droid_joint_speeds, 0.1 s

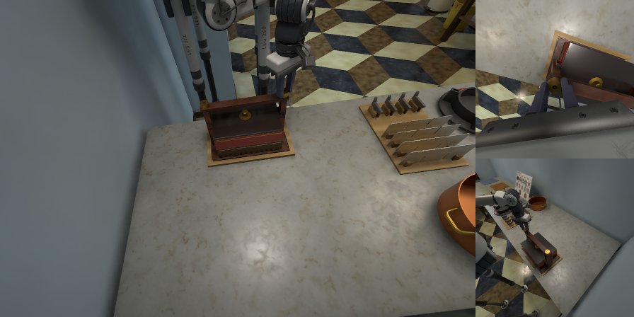R joints -111 99 78 140 75 91 -66, 475 194 201, 0 0 -100, 59 -81 0, 25. Torso joints 666. Base. Camera 998 95 623, -56 -8 -83, 0 100 -9

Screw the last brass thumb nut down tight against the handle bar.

[0.06, -0.21, -0.07, 0.00, 0.09, 0.22, 2.15, 1.00, 0.000, 0.000, 0.000, 0.00]
